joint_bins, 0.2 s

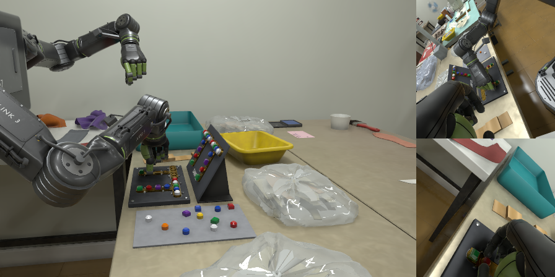R joints 44 9 -58 91 60 -74 -29, 400 97 773, 0 0 -100, -1 100 0, 3, tips 18 33 107, 18 58 108, 7 44 70, -10 41 62, -22 39 56. L joints 32 82 -12 111 121 -89 -51, 342 338 997, 0 0 -100, -17 99 0, 17, tips 17 -25 106, 17 -70 108, 6 -44 74, -10 -40 66, -21 -39 59. Torso joints 361. Base. Camera 420 -847 1098, 15 96 -23, 99 -15 0

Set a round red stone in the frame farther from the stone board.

130 128 129 130 129 126 130 34 128 124 127 127 133 128 128 128 128 128 128 129 128 128 129 128 128 128 128 128 128 128 46 128 128 128 128 128 128 128 128 128 128 128 128 128 128 128 128 128 128 128
